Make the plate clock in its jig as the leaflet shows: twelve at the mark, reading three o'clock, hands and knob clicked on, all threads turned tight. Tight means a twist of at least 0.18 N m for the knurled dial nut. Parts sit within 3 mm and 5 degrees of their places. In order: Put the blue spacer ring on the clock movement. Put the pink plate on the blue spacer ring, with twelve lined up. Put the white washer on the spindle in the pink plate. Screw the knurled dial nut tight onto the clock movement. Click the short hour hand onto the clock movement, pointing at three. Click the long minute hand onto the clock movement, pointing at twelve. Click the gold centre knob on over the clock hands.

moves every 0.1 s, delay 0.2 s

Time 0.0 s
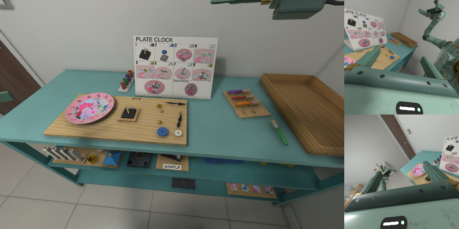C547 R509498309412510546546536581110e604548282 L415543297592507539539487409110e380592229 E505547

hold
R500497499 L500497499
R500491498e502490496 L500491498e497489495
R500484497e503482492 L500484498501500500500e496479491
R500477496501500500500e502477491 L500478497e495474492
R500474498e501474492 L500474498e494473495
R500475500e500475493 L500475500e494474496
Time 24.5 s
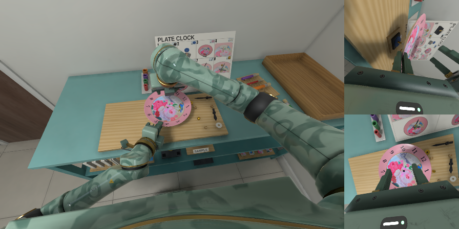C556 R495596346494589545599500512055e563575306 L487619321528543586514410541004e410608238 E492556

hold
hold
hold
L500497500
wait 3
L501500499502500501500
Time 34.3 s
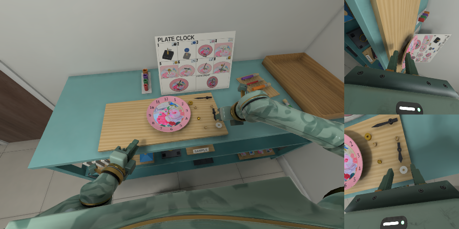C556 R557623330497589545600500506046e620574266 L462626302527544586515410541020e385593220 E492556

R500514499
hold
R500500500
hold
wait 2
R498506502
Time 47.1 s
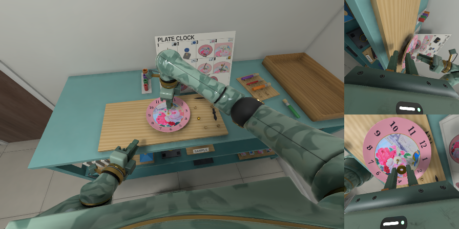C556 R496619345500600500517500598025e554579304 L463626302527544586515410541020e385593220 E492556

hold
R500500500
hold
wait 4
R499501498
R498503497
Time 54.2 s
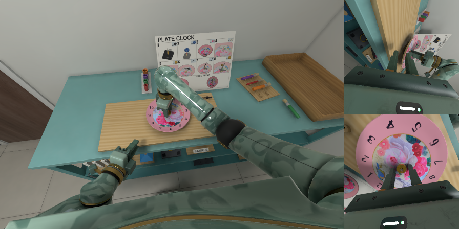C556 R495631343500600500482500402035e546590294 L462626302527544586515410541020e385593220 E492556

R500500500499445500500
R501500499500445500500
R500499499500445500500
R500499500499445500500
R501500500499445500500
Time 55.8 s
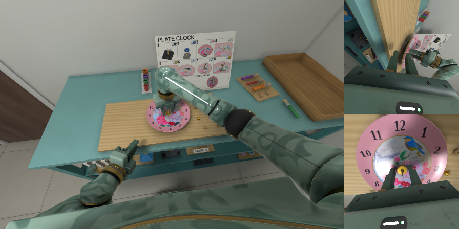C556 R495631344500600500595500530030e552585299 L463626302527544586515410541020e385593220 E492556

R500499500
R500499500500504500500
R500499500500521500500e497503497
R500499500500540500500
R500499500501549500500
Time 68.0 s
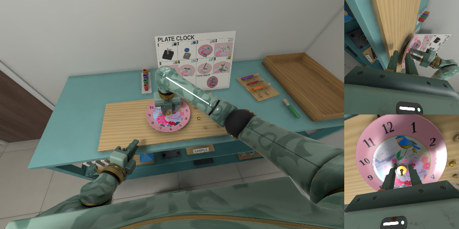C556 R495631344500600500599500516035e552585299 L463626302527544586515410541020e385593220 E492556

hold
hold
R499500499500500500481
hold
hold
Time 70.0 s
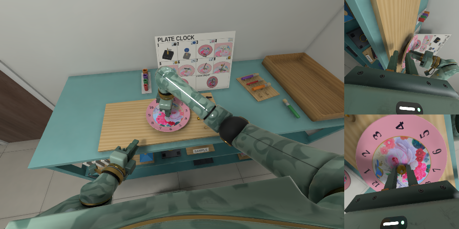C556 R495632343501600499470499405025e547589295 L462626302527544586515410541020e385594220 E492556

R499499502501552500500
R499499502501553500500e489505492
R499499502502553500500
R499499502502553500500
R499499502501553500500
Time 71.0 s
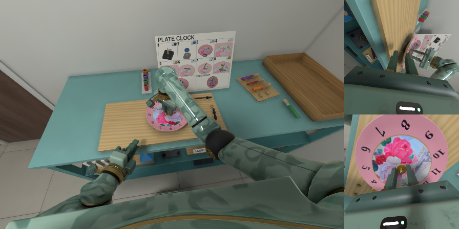C556 R496632343501600499433501574025e534594285 L462626302527544586515410541020e385593220 E492556

hold
R498499501501503501500
hold
hold
R498498501500500501510
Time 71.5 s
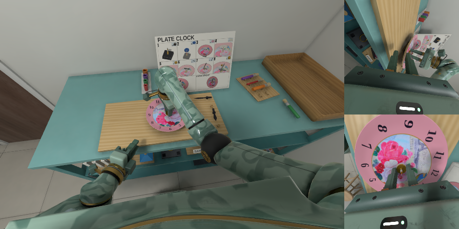C556 R496632343501600500456501590025e532594284 L462626302527544586515410541020e385594220 E492556

hold
hold
hold
hold
Re512500507
Re525498516
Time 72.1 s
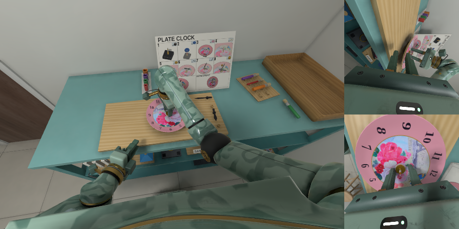C556 R495632344500600500456500590035e532594284 L463626302527544586515410541020e385594220 E492556

R501500500e530493521
R501501499500500500500e530489523
Re528485523
Re526481524
R501500500e524478524
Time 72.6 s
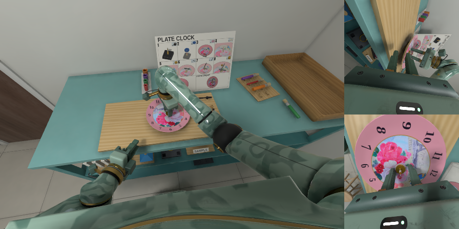C556 R495632344500600501456500590035e546590294 L462626302527544586515410541020e385593220 E492556

Re521476523
R502500499e517473522
R502500499499500500500e514470520
Re510469519
Re507468517
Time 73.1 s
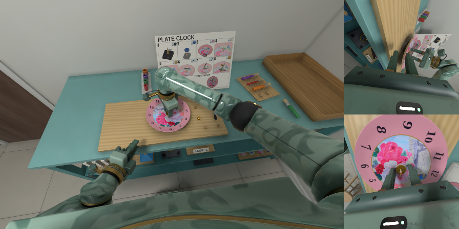C556 R495632343500600501456499590035e557576306 L462626302527544586515410541020e385593220 E492556

R501499500e504467515
Re501467514
R501499500e498467512
Re495467510
Re492467508
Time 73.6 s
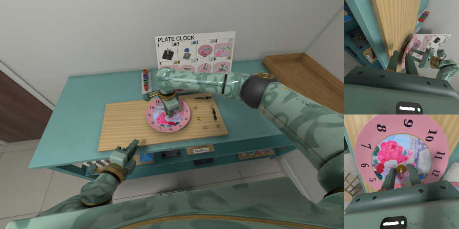C556 R495632343500600501456500590035e559558314 L463626302527544586515410541020e385593220 E492556

R501499500499501500500e489467506
R501497500e488469504
R501485501500500500500e494473503
R501473500e503476502
R503466500500499500500
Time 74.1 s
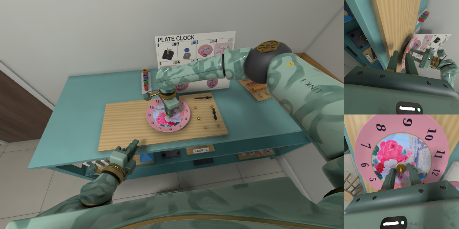C556 R495631344500600500456500590035e554541317 L463626302527544586515410541020e385593220 E492556

R507467500500496500497
R522477501499488500500
R538489503499480500500
R548496504499475500500
R551499504499473500500
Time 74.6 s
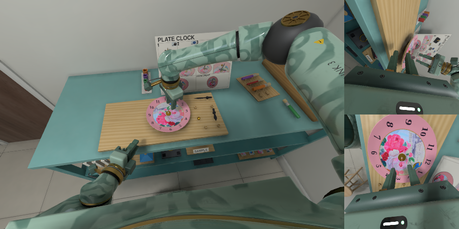C556 R502616344500600500445500583032e566532317 L463626302527544586515410541020e386593220 E492556

R551500504499473500500
R551500504499472500500
R552500504500472500500
R552500504500473500500
R548501504499474500500
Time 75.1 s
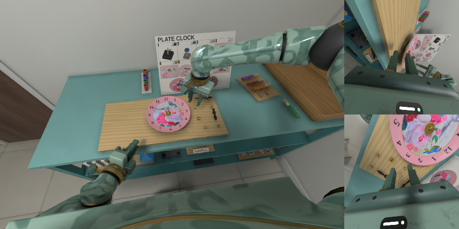C556 R530615346499600500411499545032e591535310 L462626302527544586515410541020e385593220 E492556

R543503504499476499500
R532510503500482499500
R521517501500488500500
R511522500500494500500
R504524500
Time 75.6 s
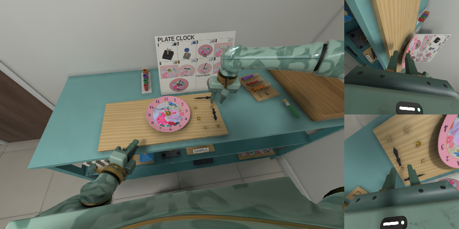C556 R552617348500600500400500507032e603538303 L462626302527544586515410541020e385593220 E492556

R500524500
R500522500
R500514499
hold
hold
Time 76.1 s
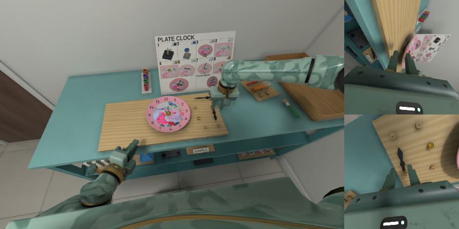C556 R555630348500600500400500501032e603545302 L463626302527544586515410541020e385593220 E492556

hold
hold
R499507501e495500503
R497513501e493504504
R498515501500501500500
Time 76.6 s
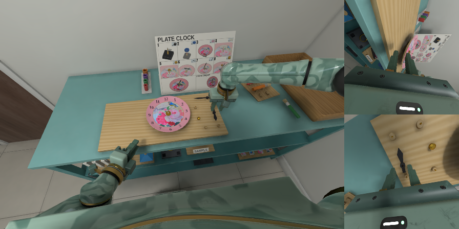C556 R555633348500600500400500502032e602546303 L462626302527544586515410541020e385593220 E492556

R499513500
R500507500
hold
hold
hold
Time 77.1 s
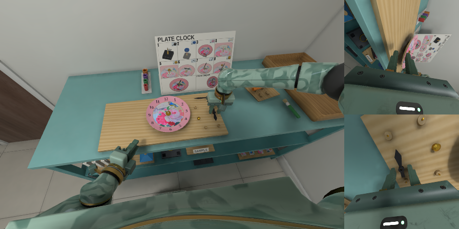C556 R554638348500600500400500502032e600549304 L462626302527544586515410541020e385593220 E492556

hold
R500499500500500500475
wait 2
R500500499
R500493499
R500480500
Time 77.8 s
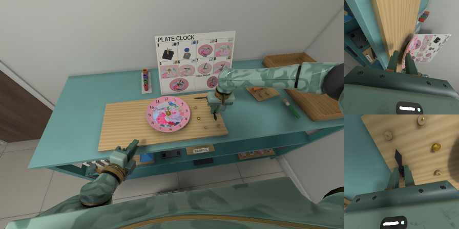C556 R554638348500600500400500502015e600548304 L462626302527544586515410541020e385593220 E492556

R500470500
R499466500500499500500
R494468499500495500500
R486472499500489500500
R478481498499482500500
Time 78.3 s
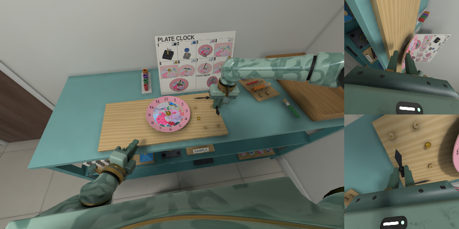C556 R553623348500600500400500499015e603541303 L462626302527544586515410541020e385593220 E492556

R470490497499475500500
R466496497500472500500
R465499497500471500500
R465500497500471500500
R464500496500470501500
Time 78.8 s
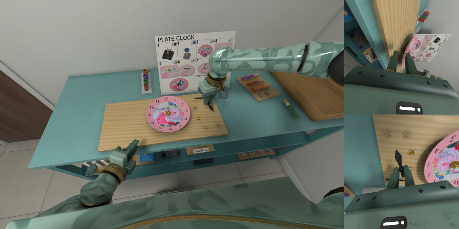C556 R537618347500600500411500455015e594540308 L462626302527544586515410541020e385593220 E492556

R464500496500471501500
R464500496500471500500e472503509
R465500497500470500500e471503508
R464499497500470501500
R465499496500471501500
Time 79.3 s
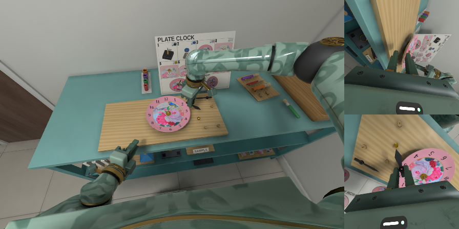C556 R519618346500600500445500417015e582543313 L462626302527544586515410541020e385594220 E492556

R465500497500471500500
R467500497500473500500
R471499497501476501500
R479503498501482501500
R487508498500489500500
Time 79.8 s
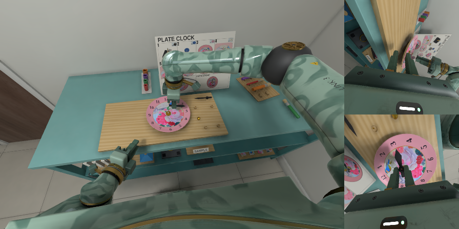C556 R499618344500600500500500400015e564547316 L463626302527544586515410541020e386594220 E492556

R494509499500495500500
hold
hold
hold
hold
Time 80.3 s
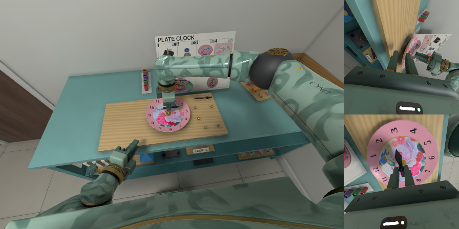C556 R495621344500600500511500401015e560550316 L462626302527544586515410541020e385594220 E492556

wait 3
R499501499
R497503498
R497506498
R499509499
R500510500
R500510500
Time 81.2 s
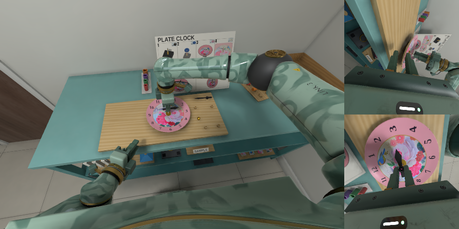C556 R494624344500600500511500401015e559551316 L463626302527544586515410541020e385594220 E492556

R500512500
R500510500
R500507501
hold
hold
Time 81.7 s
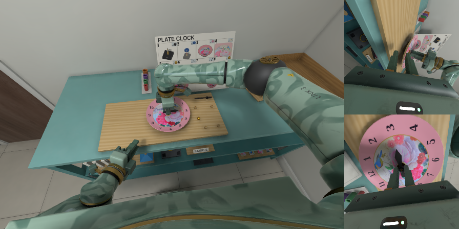C556 R494629344500600500511500401015e558554315 L462626302527544586515410541020e385594220 E492556

R500503500
R500506500
R500508501
R500510501
hold
R500510501
hold
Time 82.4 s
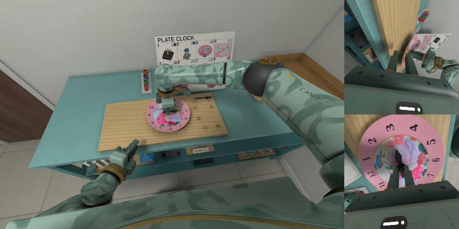C556 R494629344500600500511500401015e557555316 L462626303527544586515410541020e385594220 E492556

R500509501
R500505501
R500502501
R500499501
R500496501
hold
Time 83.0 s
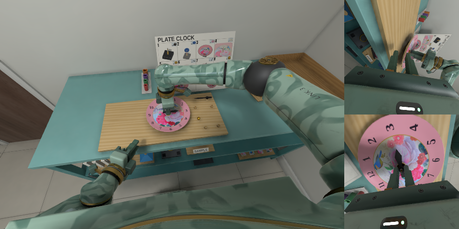C556 R494629343500600500511500401015e558555315 L462626302527544586515410541020e385594220 E492556

hold
hold
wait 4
R500499500
R500501500
hold
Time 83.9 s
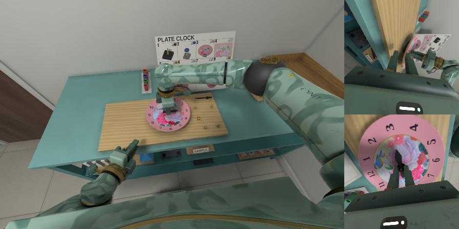C556 R494629343500600500510500401015e558554315 L462626302527544586515410541020e385594220 E492556

R500500501500500500515
hold
hold
hold
R501498499
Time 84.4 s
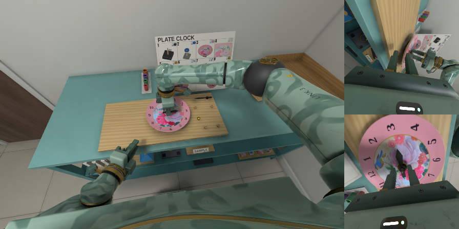C556 R494629344500600500510500401030e558555315 L462626302527544586515410541020e385594220 E492556

R501486499
R501473500
R506469503
R514472508500500500503
R527483516
